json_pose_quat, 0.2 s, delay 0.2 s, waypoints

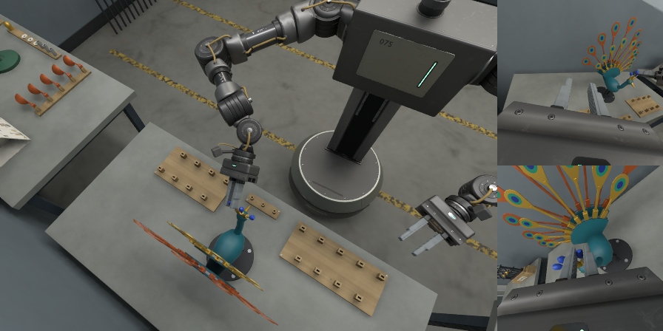R 698 -250 272, 88 20 -42, -6 -85 -53, 13. L 596 192 346, 86 -46 -20, -47 -88 0, 30. Base. Camera 877 -59 1031, -36 -24 -90, -49 87 -4
{"right": {"position": [0.698, -0.250, 0.272], "rotation": [0.222, -0.827, 0.166, -0.489], "gripper": 0.013}, "left": {"position": [0.596, 0.192, 0.346], "rotation": [0.152, 0.753, -0.187, 0.612], "gripper": 0.030}, "base": [0.000, 0.000, 0.000]}

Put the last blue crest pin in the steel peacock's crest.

{"right": {"position": [0.697, -0.249, 0.271], "rotation": [0.226, -0.826, 0.168, -0.488], "gripper": 0.022}, "left": {"rotation": [0.152, 0.754, -0.186, 0.611]}, "base": [0.000, 0.000, -0.001]}
